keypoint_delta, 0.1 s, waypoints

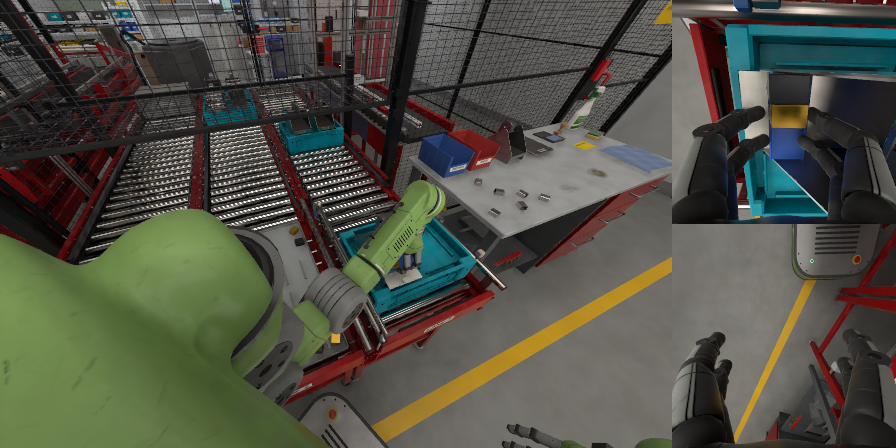R 433 672 -45, 0 100 0, -73 0 68, 126, tips 18 -74 147, 18 74 147, -18 74 147, -18 -74 147. L 200 594 415, -3 100 1, -37 -2 93, 44, tips 18 31 147, 18 -29 146, -18 -25 146, -18 25 146. Base. Head 43 46. Camera 769, 0 72 70, 100 0 0

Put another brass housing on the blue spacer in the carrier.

R500500500 L501499501498499503501499495t500502500i500497500m500493501r500507501 B500501500 E499500
